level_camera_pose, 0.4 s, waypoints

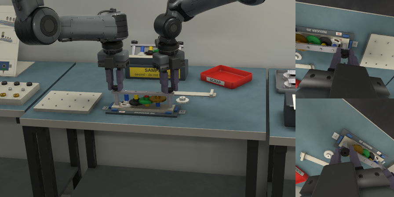R 45 605 1502, 0 100 0, -87 0 -50, 27. L -135 606 1541, 0 100 0, -96 0 27, 23. Base. Camera 693, -2 39 92, 100 4 0
R511651625500600500413500450027 L466651635500600500404500527023 B500500500

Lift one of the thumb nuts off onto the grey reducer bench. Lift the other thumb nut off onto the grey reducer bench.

R511651625500600500412500453038 L466651635500600500405500531038
